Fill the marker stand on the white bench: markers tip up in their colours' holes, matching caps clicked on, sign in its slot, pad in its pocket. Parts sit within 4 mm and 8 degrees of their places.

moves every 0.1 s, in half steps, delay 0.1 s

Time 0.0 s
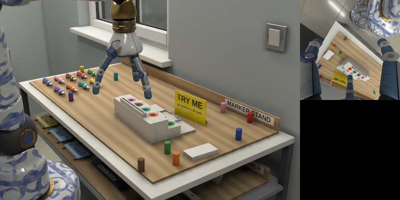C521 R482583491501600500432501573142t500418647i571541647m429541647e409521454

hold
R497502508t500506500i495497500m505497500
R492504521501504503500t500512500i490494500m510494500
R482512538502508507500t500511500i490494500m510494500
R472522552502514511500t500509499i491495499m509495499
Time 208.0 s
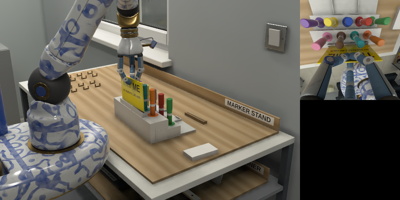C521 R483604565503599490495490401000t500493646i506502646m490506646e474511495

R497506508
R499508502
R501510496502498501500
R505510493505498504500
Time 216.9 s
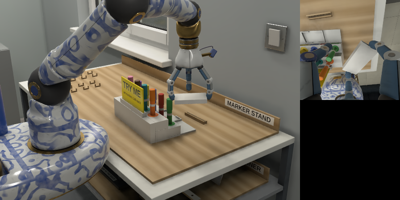C521 R530605539504600501489501401104t500442648i557527647m446525647e485526468

R484476590501536496500
R483488594503536497500
R483498592503538497500
R484514590501538496500
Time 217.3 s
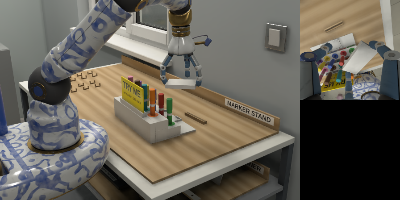C521 R526601558506600501462503407104t500442648i557527647m446525647e486522483

R485526588501536496500
R486544580503536497500
R488560566503538497500
R492576550503538497500
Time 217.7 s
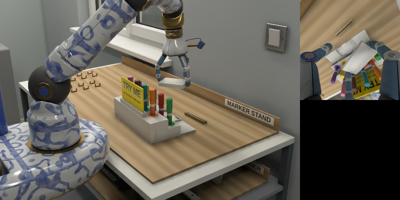C521 R522608576508600499438504421104t500442648i557527647m446525647e490524500

R494584538503536497500e524534545
R495588526503536497500
R496588516503536497500
R497574508501528496500
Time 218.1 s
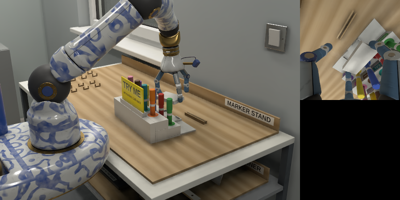C521 R521626583509600498419507441104t500442648i557527647m446525647e494531511

R499554502501518498500
R500530500
R500516500500504500500
R500506500
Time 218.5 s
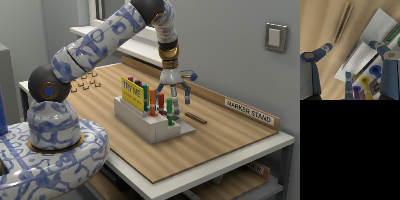C521 R521637584510599498413508451104t500442648i557527647m446525647e496536516

hold
hold
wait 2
R496504499500500506500
R494510498498498510500
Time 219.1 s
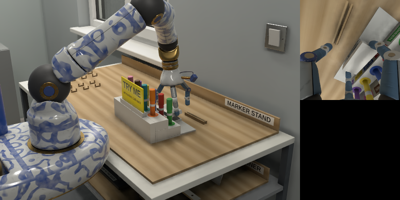C521 R521637584510599497413508452104t500442648i557527647m446525647e496536516

R498514499
R500512500499500502500
R497508501
R495504502
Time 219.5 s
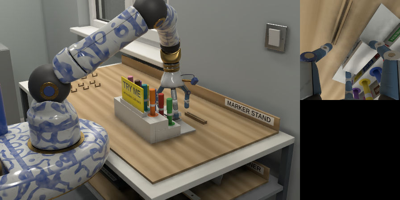C521 R520640584506600496413503451104t500442648i557527647m446525647e498539516

R493502502
R493500502
R495500502501500503500
R499502502500500506500
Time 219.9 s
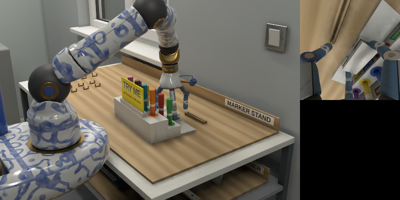C521 R519641585506600497413503451104t500442648i557527647m446525647e498539517

R502506501502500511500
R504510500503500514500
R505508498504500512500
R503508497502500507500
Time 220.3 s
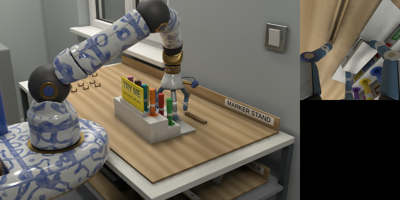C521 R519642585499600498413498451104t500442648i557526647m447524647e500542515

hold
hold
hold
Rt500499500i486496501m513497501
Rt500493500i495501502m503502502
